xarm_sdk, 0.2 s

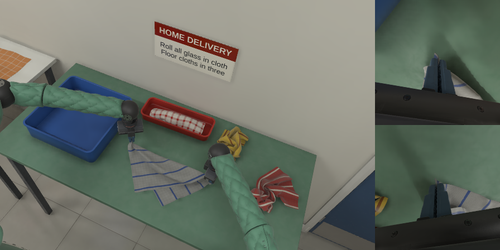R 801 -339 931, 0 0 -100, -100 0 0, 2. L 803 89 931, 0 0 -100, 65 -76 0, 2. Camera 115 -472 2140, 58 24 -78, 47 -88 8
right.set_servo_cartesian([801.3, -339.1, 930.8, 179.8, 0.0, -90.0])
right.set_gripper_position(15)
left.set_servo_cartesian([802.7, 89.1, 930.8, -179.8, 0.1, 40.2])
left.set_gripper_position(19)

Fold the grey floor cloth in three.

right.set_servo_cartesian([821.4, -338.9, 914.9, 180.0, 0.0, -90.1])
right.set_gripper_position(23)
left.set_servo_cartesian([822.7, 89.2, 916.4, -180.0, -0.1, 40.2])
left.set_gripper_position(25)
